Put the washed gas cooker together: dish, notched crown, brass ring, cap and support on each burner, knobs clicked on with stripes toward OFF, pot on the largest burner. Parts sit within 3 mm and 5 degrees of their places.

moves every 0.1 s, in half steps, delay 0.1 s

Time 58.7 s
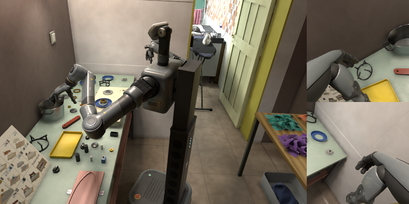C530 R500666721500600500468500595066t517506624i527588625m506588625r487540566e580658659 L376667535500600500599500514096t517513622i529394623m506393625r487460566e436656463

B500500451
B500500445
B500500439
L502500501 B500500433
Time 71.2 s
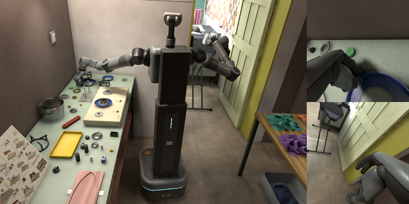C530 R664666746500600500563500577066t517506624i527588625m506588625r487540566e654658645 L341728722518596521567473570000t516457622i524446623m506448624r487460564e417661670

Li498524487r500500497
Lr500500497
hold
L500496500r500499497
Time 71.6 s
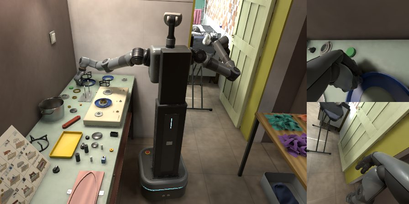C530 R664666746500600500563500577066t517506624i527588625m506588625r487540566e655658645 L341728722518596521567473570000t516457622i524446624m506448624r487460560e417661670

L500484500
L500466500
L501442498r500499499
L502422494500502500500
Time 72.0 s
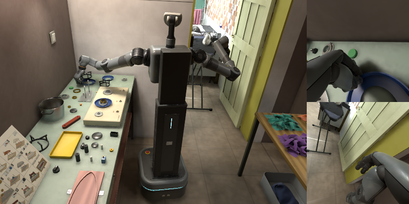C530 R664666746500600500563500577066t517506624i527588625m506588625r487540566e655658645 L341723722518596520567473570000t517457622i524446624m506449624r487459558e416661668

L510406485501504498500
L521400473503508497500
L532406456502512494500
L544416443502516494500
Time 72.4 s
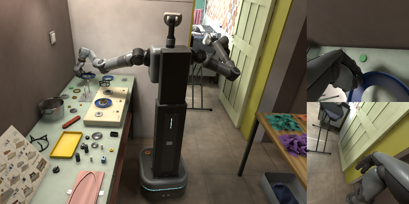C530 R664666746500600500563500577066t517506624i527588625m506588625r487540566e655658645 L344703718519596520570472566000t517457622i524446624m506449624r487458557e411658656

L554432430502518494500
L559448422502520494500e498482380
L566464417504522493500e502464371
L571474416504524493500e513460374
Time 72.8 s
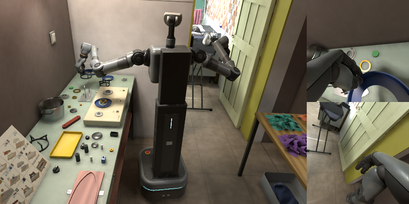C530 R664666746500600500563500577066t517506624i527588625m506588625r487540566e655658645 L356690703524595519578470555000t517457622i524446624m506449624r487458557e409656633

L573490418504524493500e526466380
R501500498 L574502419502524491500e537478389
L574512419501522493500e547492398
L573520420501522493500e558510407
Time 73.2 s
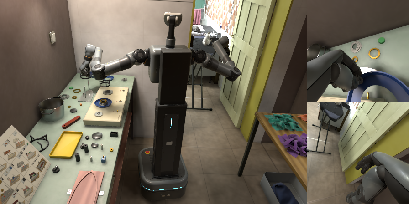C530 R664666745500600500563500577066t517506624i527588625m506588625r487540566e654658645 L373689686531594516585466540000t517457622i524446624m506449624r487458557e414649607

L573528420502520491500
R499500502 L571534423502520491500e577532421
L561540434501516496500
L548546449501514496500
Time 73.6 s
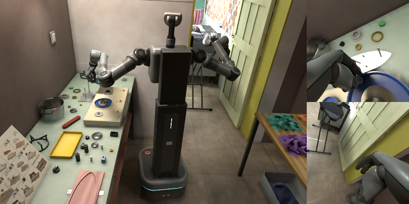C530 R664666745500600500563500577066t517506624i527588625m506588625r487540566e654658645 L388695669536593512589462526000t517457622i524446624m506449624r487458557e428653588

L530542471e543520474
L513532488500504497500e528534495
L505520497e513526503
R500500500 Le503508503
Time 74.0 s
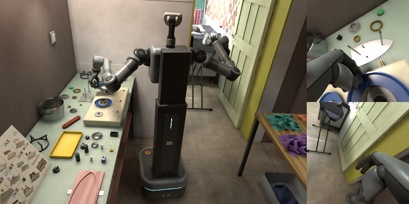C530 R664666746500600500563500577066t517506624i527588625m506588625r487540566e655658645 L394703663538592510590461521000t517457622i524446624m506449624r487458557e439658581

hold
hold
R500500500 L503506500506502500500e515514497
L507514501510506501500e532526493
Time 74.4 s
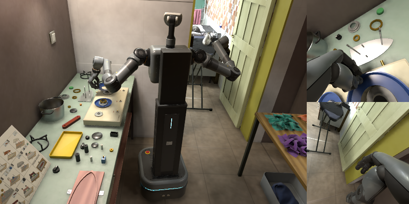C530 R664666745500600500563500577066t517506624i527588625m506588625r487540566e655658645 L394704663538592510590461521000t517457622i524446624m506449624r487458557e439659581

L508520499510506501500e534528494
L506524500507504501500e525524498
L504526501t509458471i498525486r500499499e516518500
L502526501e510510501
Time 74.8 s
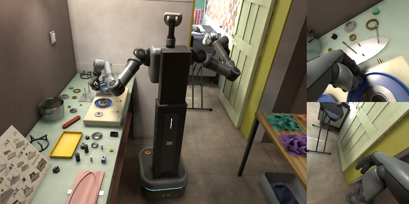C530 R664666745500600500563500577066t517506624i527588625m506588625r487540566e655658645 L396709663538591514591460515000t517457622i524446624m506449624r487458557e445664580

L500526500e506504500
L500524500
L500518500
L500512500
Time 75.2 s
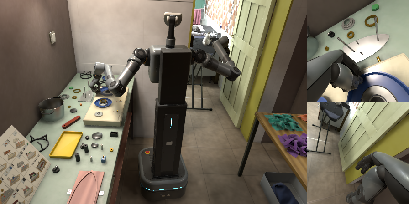C530 R664666746500600500563500577066t517506624i527588625m506588625r487540566e655658645 L396714663538591514591460515000t517458622i524446624m506449624r486457556e447666580

hold
hold
hold
L500500500t504476489i499513494m500512493
Lt499500500i500501500m500501500
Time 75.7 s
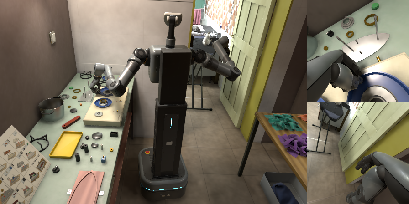C530 R664666746500600500563500577066t517506624i527588625m506588625r487540566e655658645 L396715663538591514591460515000t517458622i524446624m506449624r486457556e447666580

Lt500501500i500499500m500499500
Lt500501500i500498500m500498500
Lt500501499i500498500m500498499
Lt500501499i500497500m500498499
